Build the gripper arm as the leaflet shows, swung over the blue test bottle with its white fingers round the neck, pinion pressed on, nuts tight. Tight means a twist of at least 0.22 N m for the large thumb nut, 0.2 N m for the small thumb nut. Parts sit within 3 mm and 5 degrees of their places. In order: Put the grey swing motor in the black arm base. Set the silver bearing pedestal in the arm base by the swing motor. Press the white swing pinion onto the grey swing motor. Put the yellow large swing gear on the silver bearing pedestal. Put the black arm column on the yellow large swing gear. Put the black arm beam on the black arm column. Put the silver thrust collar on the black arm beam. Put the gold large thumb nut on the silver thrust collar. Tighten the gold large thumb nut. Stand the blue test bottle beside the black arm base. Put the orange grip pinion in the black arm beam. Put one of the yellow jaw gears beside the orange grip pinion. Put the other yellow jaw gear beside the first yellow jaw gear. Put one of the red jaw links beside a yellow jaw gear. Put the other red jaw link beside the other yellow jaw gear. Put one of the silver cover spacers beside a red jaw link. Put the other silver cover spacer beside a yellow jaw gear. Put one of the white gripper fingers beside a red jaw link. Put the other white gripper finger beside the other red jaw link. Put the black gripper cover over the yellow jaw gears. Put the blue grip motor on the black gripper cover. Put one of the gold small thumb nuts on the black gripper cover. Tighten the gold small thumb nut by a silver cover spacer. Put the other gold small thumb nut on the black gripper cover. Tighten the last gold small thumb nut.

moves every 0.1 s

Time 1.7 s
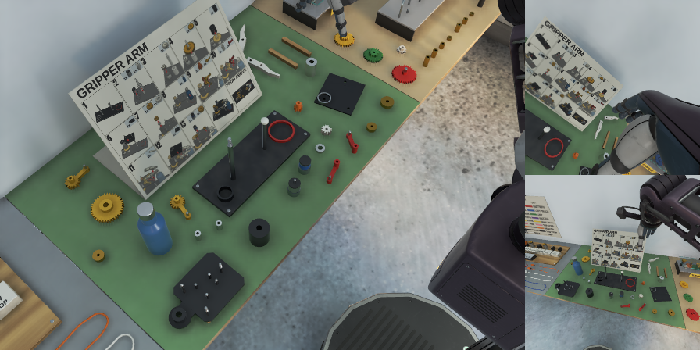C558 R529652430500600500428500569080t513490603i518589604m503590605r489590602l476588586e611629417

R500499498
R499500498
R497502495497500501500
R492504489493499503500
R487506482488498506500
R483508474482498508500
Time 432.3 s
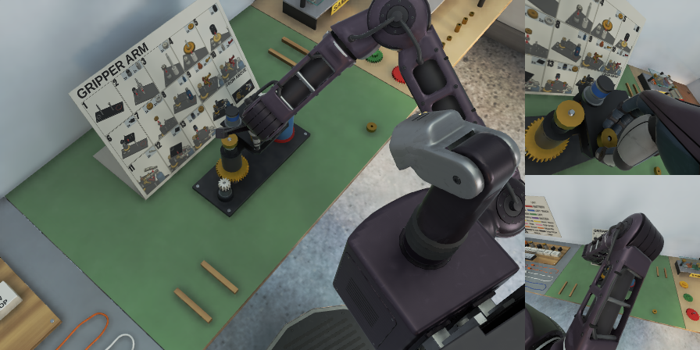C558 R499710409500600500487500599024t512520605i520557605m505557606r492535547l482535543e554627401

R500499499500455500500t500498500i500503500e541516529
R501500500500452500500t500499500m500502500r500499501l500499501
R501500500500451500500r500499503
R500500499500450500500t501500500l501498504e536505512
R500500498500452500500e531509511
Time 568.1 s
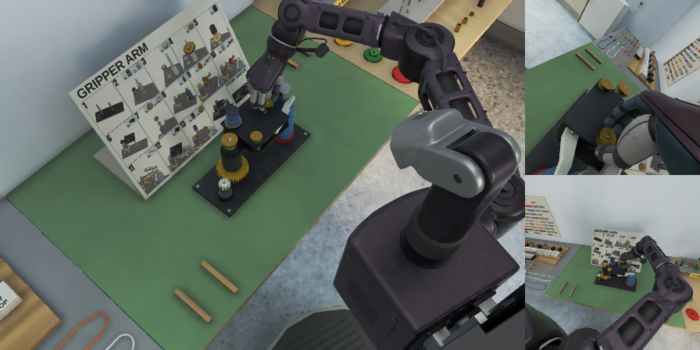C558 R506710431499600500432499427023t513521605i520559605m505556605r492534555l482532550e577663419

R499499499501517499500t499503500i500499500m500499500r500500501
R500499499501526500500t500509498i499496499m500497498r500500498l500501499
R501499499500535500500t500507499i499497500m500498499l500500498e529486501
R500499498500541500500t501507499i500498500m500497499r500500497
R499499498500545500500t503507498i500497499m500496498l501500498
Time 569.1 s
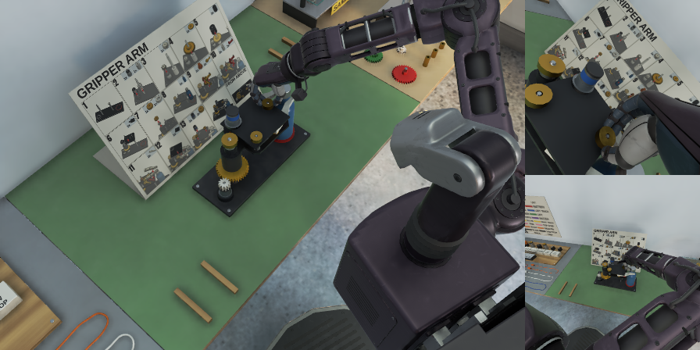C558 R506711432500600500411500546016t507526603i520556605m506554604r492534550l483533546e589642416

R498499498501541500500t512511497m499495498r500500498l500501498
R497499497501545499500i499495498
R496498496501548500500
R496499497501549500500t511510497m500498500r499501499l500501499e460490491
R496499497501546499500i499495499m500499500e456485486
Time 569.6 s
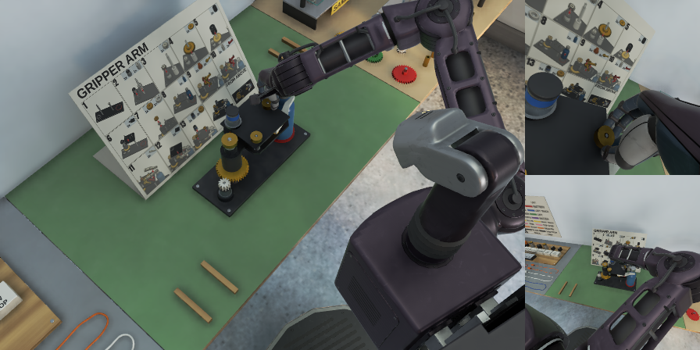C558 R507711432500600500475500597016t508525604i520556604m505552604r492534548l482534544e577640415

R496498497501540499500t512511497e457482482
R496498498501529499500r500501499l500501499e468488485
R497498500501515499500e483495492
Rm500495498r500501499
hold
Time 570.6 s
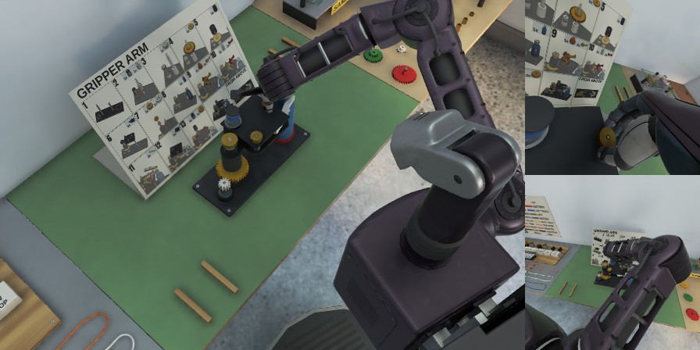C558 R506710431500600500491500600022t510522604i520557605m504556605r492536547l482535543e567635411

R498499499500464500500e532508512
R500500499500456500500i500499500
R501500500500453500500
R500499499500453500500
R499499499500456500500t500501500e528514506
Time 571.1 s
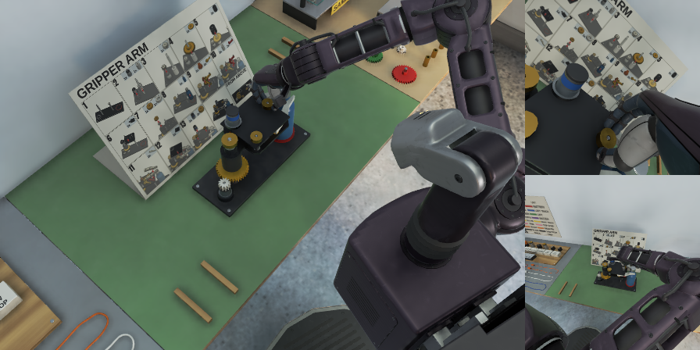C558 R506710431501600500422501563023t511521604i520557605m504557605r492536547l482535543e585639416

R500500499500459501500
R500500500500461501500
R499499500500463501500e513532508
R499499500500464500500e508547510
R500500500500464500500e502545507
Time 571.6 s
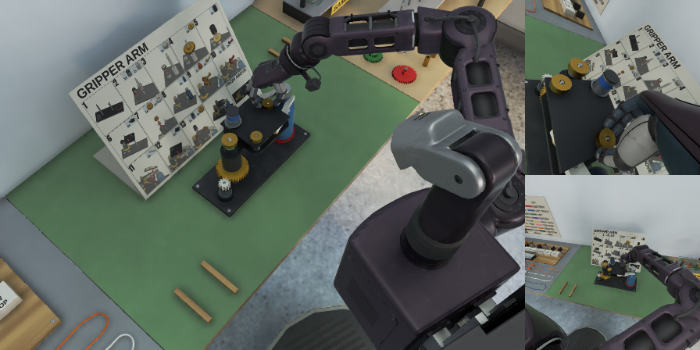C558 R506710431500600500400500498024t511520604i520557605m504557605r492536547l482535543e593654419

R500500500500467501500
R500500498500479501500
hold
hold
hold
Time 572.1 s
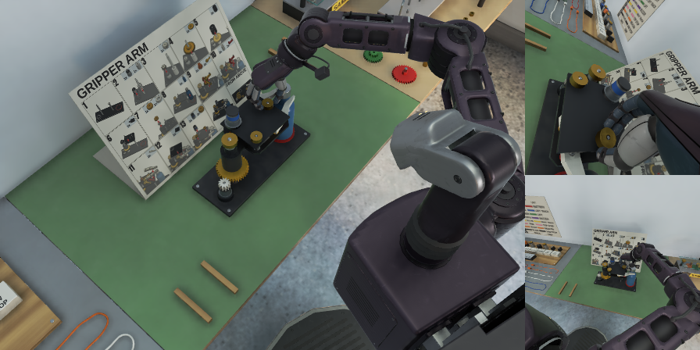C558 R506710431499600500404499473023t511521604i520557605m504557605r492536547l482535543e591662420

R499500499500502499500t502505500i500497500m501496500r500498508l501498507
R499500499500506499500r500498509
R499499499501512500500t501500500i500502500m501496500
R500499499501519500500t501502499i500501500m500500499
R500500499500529500500t502508498i500498500m500498499r500500499
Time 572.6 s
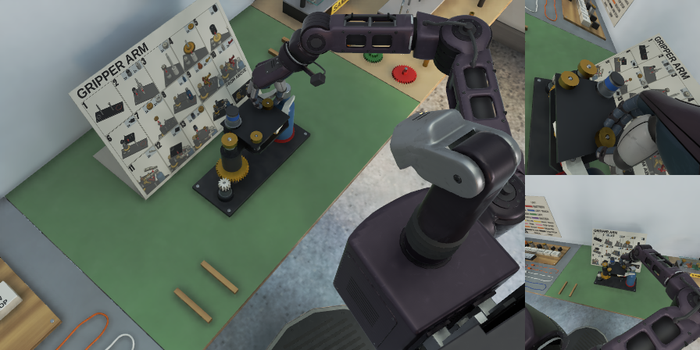C558 R506710432500600501400500496021t512522604i520557605m506555605r492534556l483533550e592659420

R500500498500537500500t502513497i500495499m499496498r500500497l500500498
R499499497500541500500t502514497i499494499m499494498e499484498
R499499497500542500500t504513497r500500498
R498499498500545500500t507512497i499494498m500494498r500500498l500500498
R498499498500547500500r500500498
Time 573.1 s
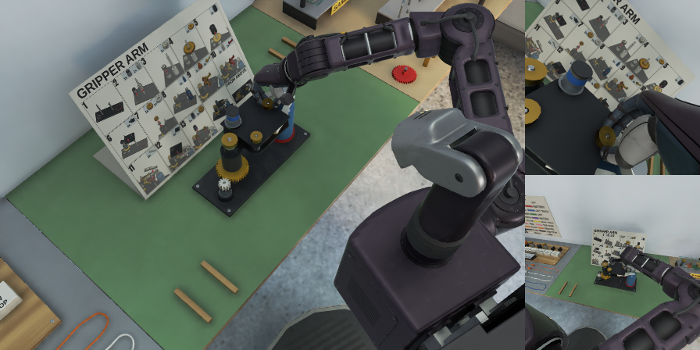C558 R506711432500600500426501567016t507525604i520555605m505553604r492534552l482533547e591652419

R498499498501548500500t509511497i499494498r500500498l501500498e468489497
R497499497501549499500e457472490
R496499496500549499500t511511497m500498499r500500498l500501498e447460481
R496499496501549499500e444460474
R496497497501545499500t509510498i499495499m500497499r500501498e449471473
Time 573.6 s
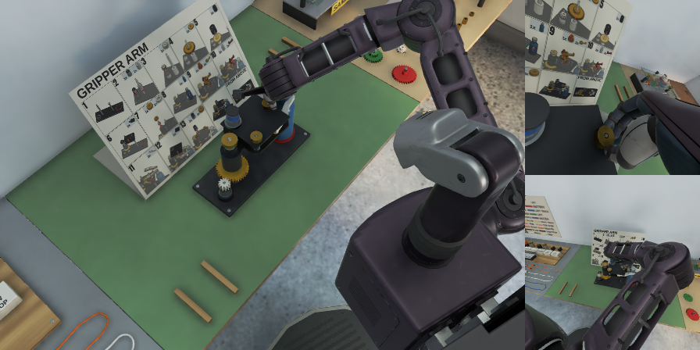C558 R507711431500600500505500600012t505528602i520555604m505551603r492534549l482534544e569638413

R495497498501539499500l500501499e457482476
R496498499500525500500r500501499l500501499e472490483
R496498498500511500500i499494499m500496499r500501499e487496492
hold
hold
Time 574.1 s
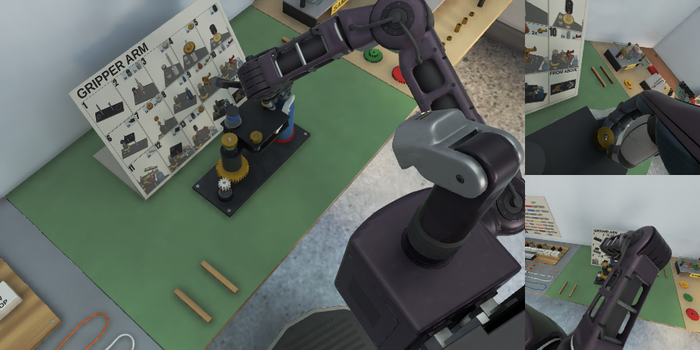C558 R507711431500600500535500594009t502530602i520554605m505551604r492535548l482535543e557633406

R495498499500496500500t511509499i499494499m500496499
R495498498500490500500t511506499i499495499m500498499
R495498498500481500500t510499501i500500499m500503500r500499503l501498502
R495499499500471500500t509492502i500504500m500507501r500498505l500499504
R496499499499459500500t509491502i500504500m500508501r500499506l501498506
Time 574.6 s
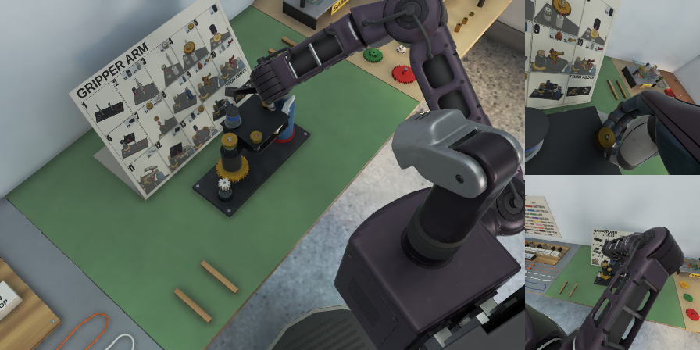C558 R506710431500600501502499600019t505524603i520556605m505555605r492534551l482534546e562632408

R497499498499450500500t511492502i500504501m500506501l500499504e549514521
R499499499500446500500t509495500i500502500r500501503l500499503
R501500500500446500500t503498500r500500502e550522517
R500499499500450500500t499501500l500500501
R500500499500455500500
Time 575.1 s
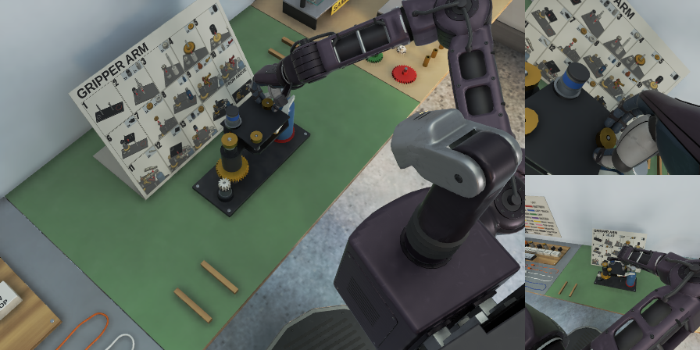C558 R506710431501600500420501560028t514519604i520559605m505559605r492534555l482532550e585640416

R500500498500457501500
R499499499500460501500e516523507
R499498501500462501500e512539510
R500500501500462500500
R500500500500462501500
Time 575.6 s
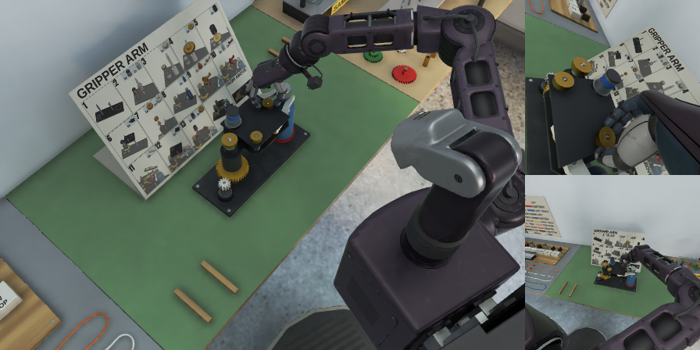C558 R506710432501600501400501493027t513520605i520559605m505559605r492534556l482533550e592653419

R499499498500470501500
R500500498500485501500
R500500498
hold
hold
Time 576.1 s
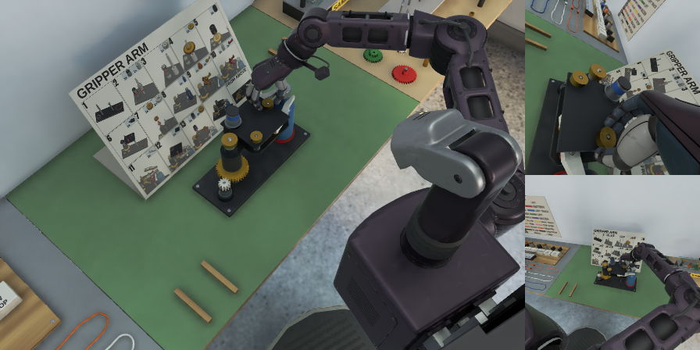C558 R506710431499600500404499473027t513520605i520559605m505559605r492534556l482533550e590659420

R499499499500503500500t500505500i500496500m500495500
R499499499500506500500
R500499499500512500500t500505500i500496500m500495500
R500499498500519499500t500500499m500495500
R500499498500528499500t500502500i500499500m500499500
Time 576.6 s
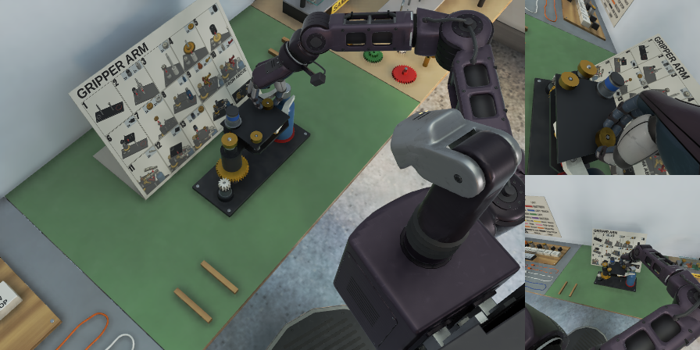C558 R506710431500600500400500496021t512521605i520556605m505555606r492534556l482533550e592656420

R500500499501535500500t501507498i500498499m500497498r500500499l500500499
R500500498500538500500t502513497i499496499m500496498r500500498l501500498e499479496
R499499498500540500500t503516495i499494498m500494497r500500497e496494499
R499499499500542500500t504514496i499493498m500493497l501500498
R499499499500546500500r500500498l501500498
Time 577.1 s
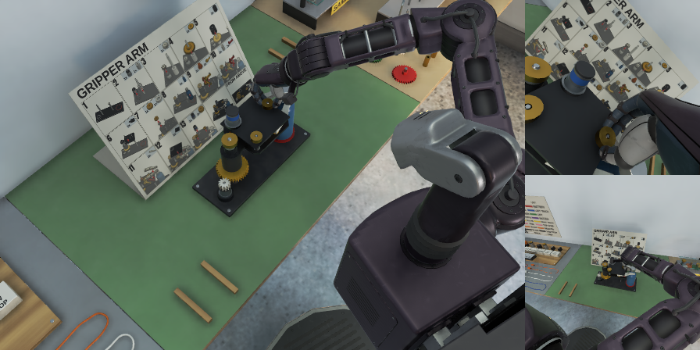C558 R506711432500600500422500563017t509525604i520555605m505554605r492534553l483533548e591649418

R498499498500548500500t507513497r500500498
R498499497501550500500t509513497r500500498l500500498e462487494
R497499496500550499500e451470485
R496499496500550499500t513512497i498493498m499497499r500500498l500500498e444462476
R496498497501547499500e448470474
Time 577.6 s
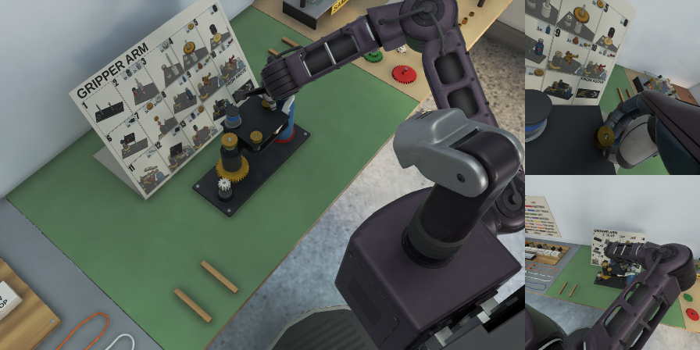C558 R507711431500600500500500600013t505527603i520555605m505551604r492533550l483533545e570639413

R496498498501540499500t514511497r500500498l500501498e458484478
R496498498500530500500e469492483
R496498499500515500500e484496491
Rt509511498i500494499m500497500r499501499l500501499e493499496
R494499499
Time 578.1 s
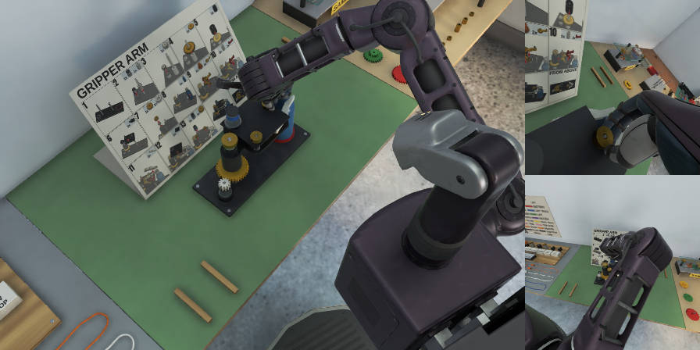C558 R507711431501600501534499594010t504529603i520554605m504549604r492534548l482534543e557634406

hold
R495499499499499500500t510509498
R495499499499495500500t510502500i499498499m501503500r500500503l500500501
R495499499499488501500t509494501i500503500m501508501r500501505l500499505
R495499499500479501500t508491501i500505500m501510501r500500506l500499504
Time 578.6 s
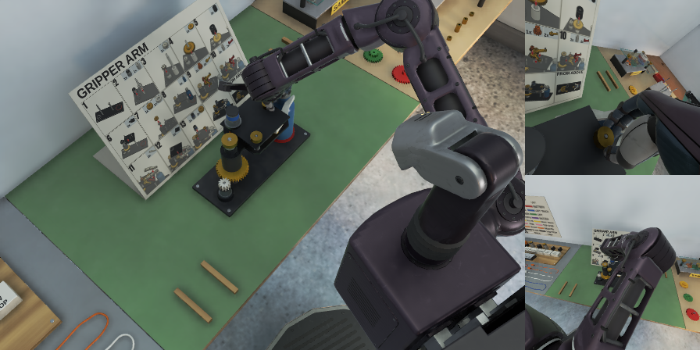C558 R506710431500600500522500597018t506524604i520557605m505554605r492535551l482534546e559634407

R495499499500469500500t510491501m500508501
R498500499499459499500t507495500r500499503l501499502
R501500499499452500500t503498500m500501500l501499502e548517522
R502499499500450501500t500500501
R502500500500449501500t498501500m500499500l500500501
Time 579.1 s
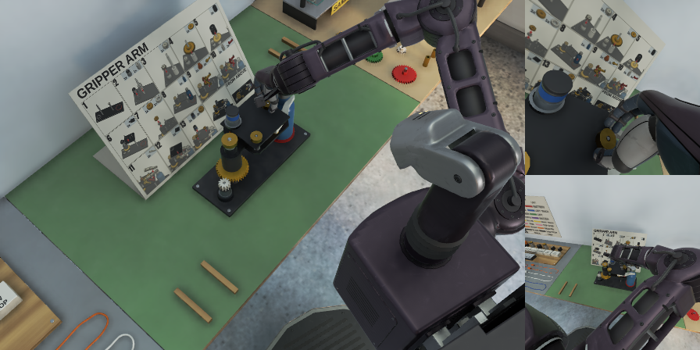C558 R506710432500600501445500584029t514518604i520559605m505560605r492534555l482532549e578637414

R500500498500448500500e537516509
R499500498499451500500t499501500l500500501
R499499499499457501500
R499498500500462501500e514521506
R500499500500463501500
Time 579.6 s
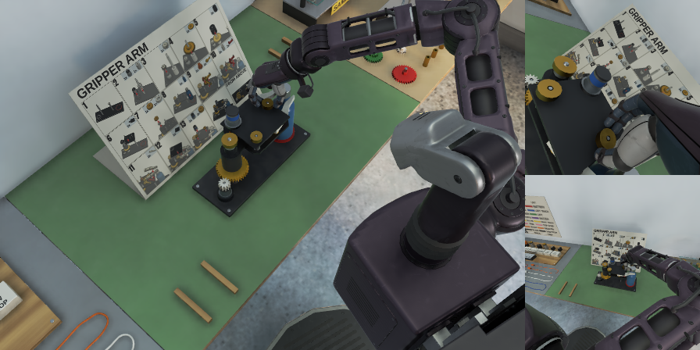C558 R505710431500600501402500518027t512519604i520559605m505559605r492534555l482532550e591645417

R500500500500461500500
R500500500500458500500
R499500499500455500500
R499500498500452501500
R499500498500456501500e468514498
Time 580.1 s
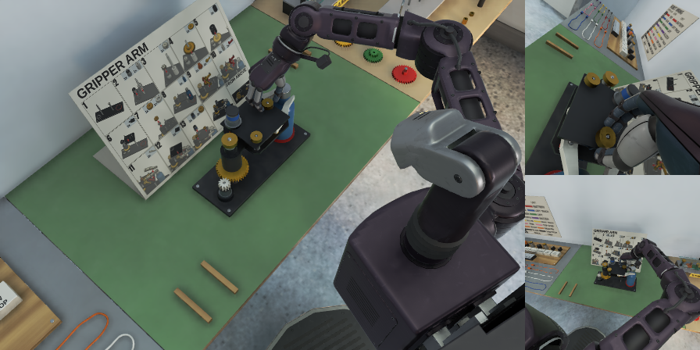C558 R506710431499600500419499442027t512519604i520559605m505559605r492534555l482532550e585662420

R500500498500465500500
R500499498501480500500e479498498
hold
hold
hold
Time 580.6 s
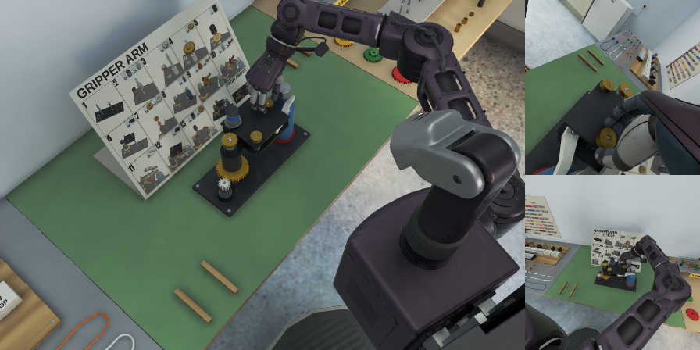C558 R506710431499600500436499424027t512519604i520559605m505559605r492534555l482532550e576663419

R499500499500503500500t500505500i500495500m500495500
R499500499500506500500
R500499499500512499500t500505500i500495500m500495500
R500499499500519499500t500499500m500495500
R500499499501529500500t501505499m500498499
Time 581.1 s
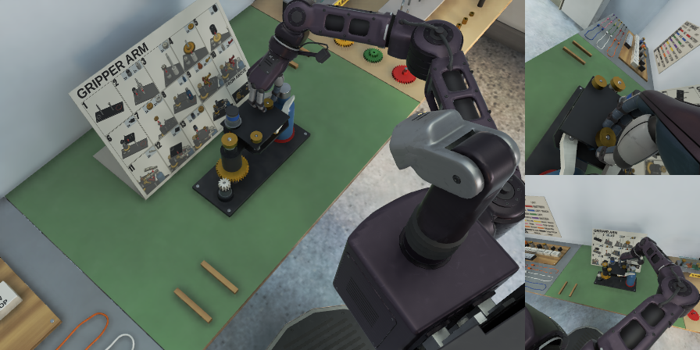C558 R505710431500600500420500440021t512521605i520555606m505554606r492534555l482532550e581662420

R500499499501538500500t502510497i499496499m500496498r500500498l500501498e529485501
R500499499500544500500t503515496i499494498m500494497l501500498
R500499498500545501500r500500497l501500498e517466495
R499499498500541501500i498493498l501500498
R499499498500538501500t507512497r500500498
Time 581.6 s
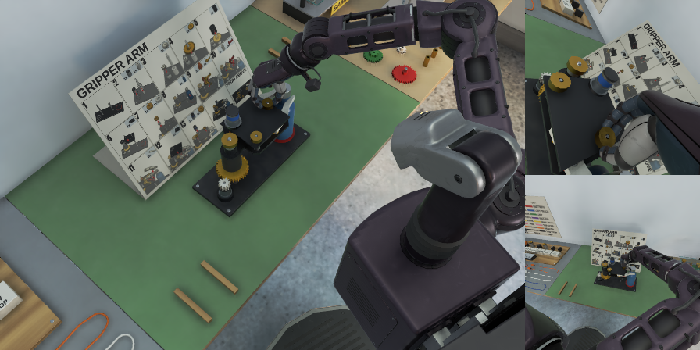C558 R506711432500600500401500512017t508524604i520555605m505553605r492533552l483533547e591648418

R500499497500536500500t508512497r500500498l500500498e491468491
R500499496500537499500e493489497
R499499498500539500500t511512497r500500498l500500498e492501500
R499499499500543500500
R499499499501547500500m499493497r500500498l500501498
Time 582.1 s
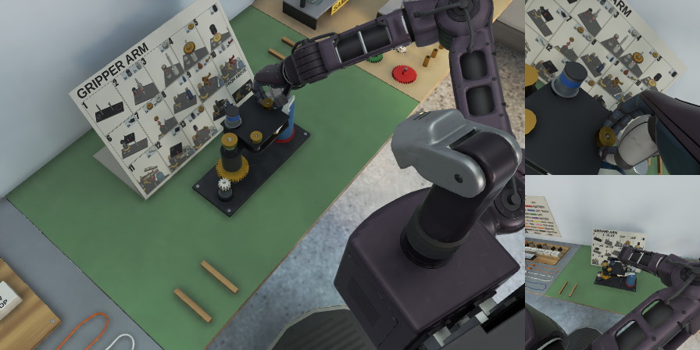C558 R506711432500600499433500574017t509524604i520555605m506553605r492533550l482533545e586641416

R498499498501545499500
R497499497501539499500t511512497m499496499r500501498e467493493
R496499497501526499500i499492498m500499500l500501499
R497499498501513500500e486494495
R498499499500504500500
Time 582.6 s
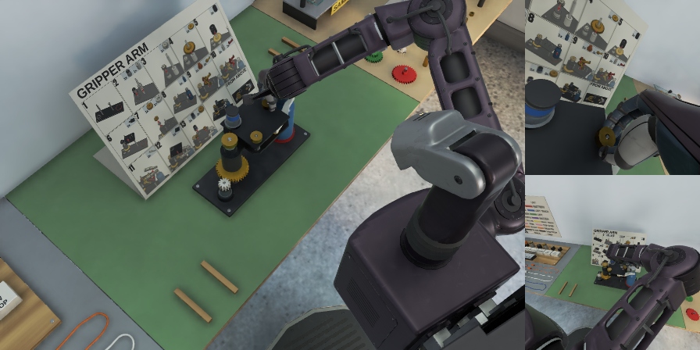C558 R506710431500600501476499597017t509524604i520555605m505553605r492534548l482534543e574638414

hold
Ri498493498m500496499r500501500l500501500
Rt505506499i499497499m500498499
Rt500499500i500501500m500501500r500499500l500499500
Rt500498500i500503500m500503500r500499500l500499500
R498499498t501496500i500505500m500505500
Rt503494500i500507500m500508500r500500502l500500501
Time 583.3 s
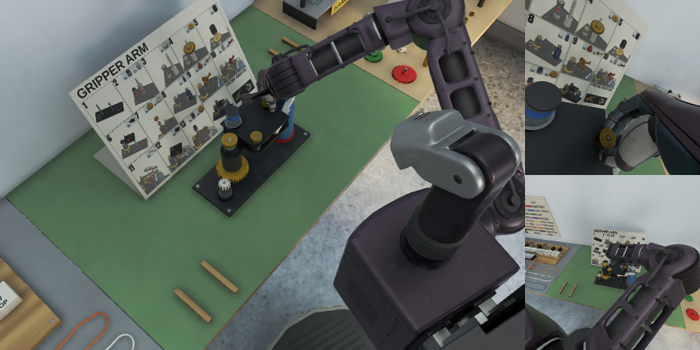C558 R506710431500600500476500597023t508521604i520558605m505556605r492534548l482534543e573638413

Rt504494500i500505500r500501504l500499502
Rt503497500r500500504l501499505
hold
R500499499501496499500t501501500r500500502
R499498499501489497500r500500502
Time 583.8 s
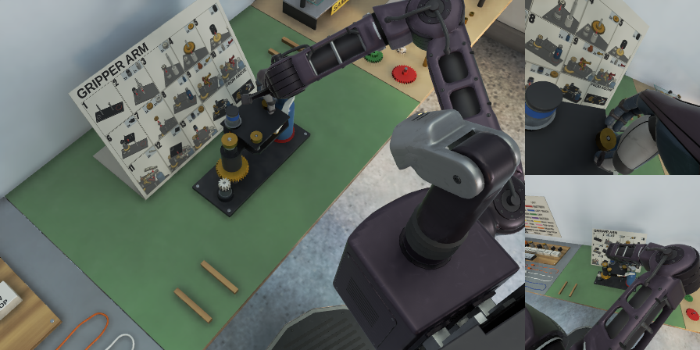C558 R506710431501600501474499597033t512516604i520562605m505562605r492534552l482533548e573638414

R499498498502482495500l500500501
R499498498503477494500r500500502l500500501
R499497498504474494500l500500501
R499497498504472494500r500500502l500500501e511495500
R500498498505471494500l500500501
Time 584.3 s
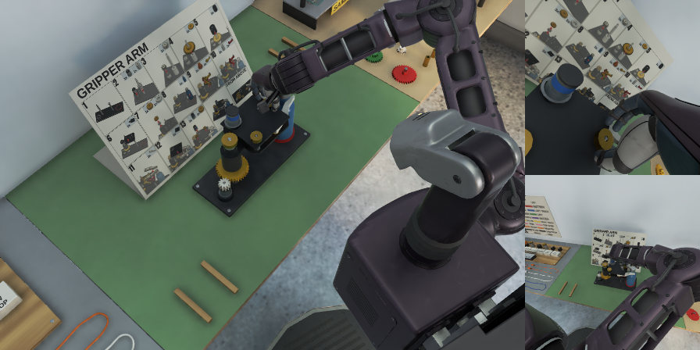C558 R506709431510599508436500577033t512517604i520563605m505562605r492534555l482533549e578637414

R500498498506472495500
R500498498506472495500e516507505
R500498497506472496500
R500499497507471497500
R500498497508471498500
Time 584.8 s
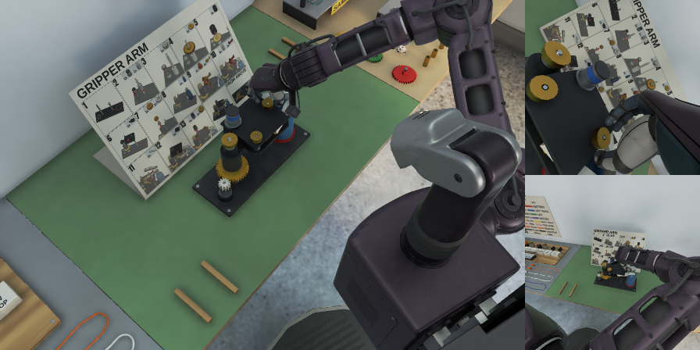C558 R506709431509596525406500534033t512517604i520563605m505562605r492534556l482533550e585638415

R501498498508471498500e517508503
R501498498508472499500
R501499499508472500500e515507502
R502498498508472501500e514505501
R502498498507472502500e516512503
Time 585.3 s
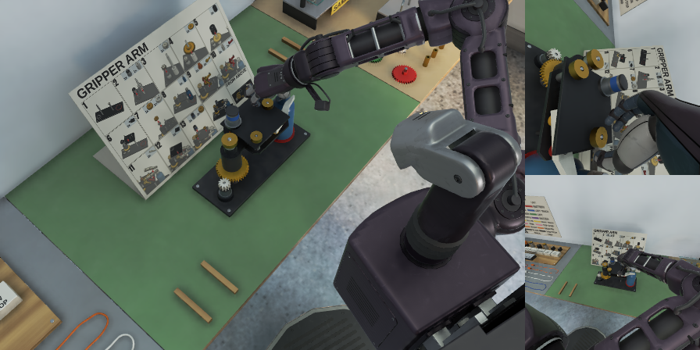C558 R506708431492591540402500482033t512517604i520563605m505562605r492534556l482533550e593642416

R502499499507471502500e516518504
R502499500508471503500
R501499499508471504500
R502498499507471505500
R502499500506471505500
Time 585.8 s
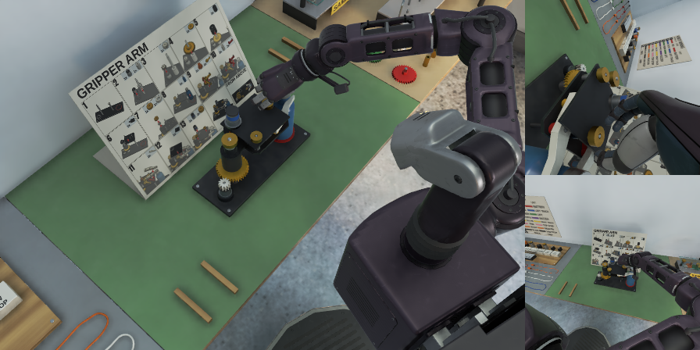C558 R506707431465585541424500435033t512517604i520563605m505562605r492534556l482533550e601655418

R502499500505472505500
R501499500505473506500
R500498500504476506500
R500498500503480505500e494510501
R500498499502487504500
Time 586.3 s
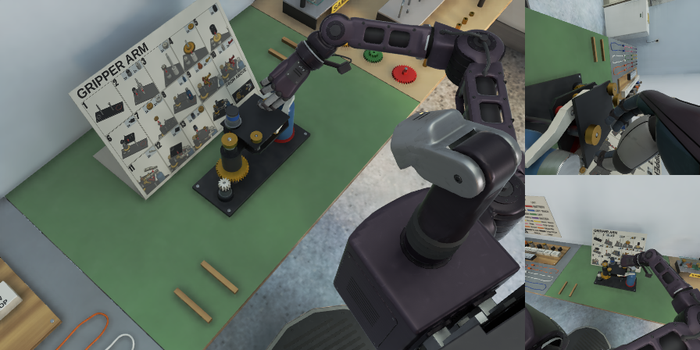C558 R506706431441577525461500408033t512517604i520563605m505562605r492534556l482533550e600667419

R500499499
R500500499500499500500
hold
hold
Rt500499500i499501500m500499500
Rt500493501i498509501m500491497
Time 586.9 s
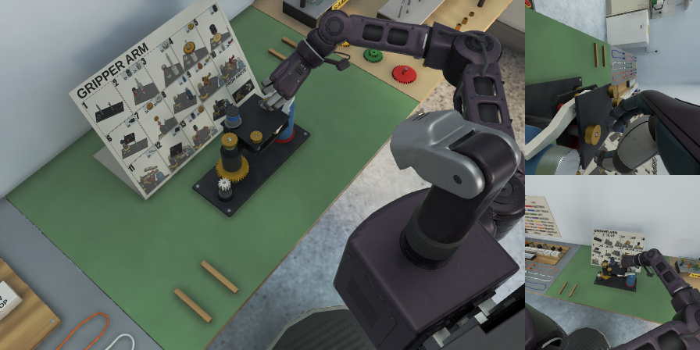C558 R506706431439576522465499406033t512517604i520563605m505562605r492534556l482533550e600668420

Rt500483501i496518501m499477480
Rt501477500i495522499m500476468
Rt501480498i495517497m499486467
Rm500496479
Ri498503499m501499491
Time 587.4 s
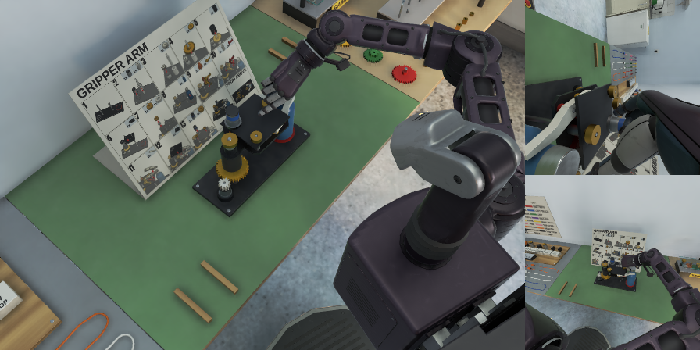C558 R506706431439576522465499406057t513492604i514586605m504537568r492534556l482533550e600668420

Rm501499495
Rm501500497
hold
Rt500501500i500499500
Rt500516501i500488501
hold
